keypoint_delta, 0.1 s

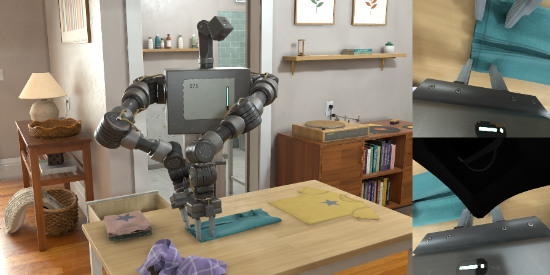R -56 625 1459, 26 83 -49, -89 0 -46, 33. L -13 628 1377, 2 100 -4, 89 0 46, 39. Base. Camera 1445, 0 21 98, 100 1 0

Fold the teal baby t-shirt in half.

R503502501493502497505501504 L503503502493500496505500502 B500500500
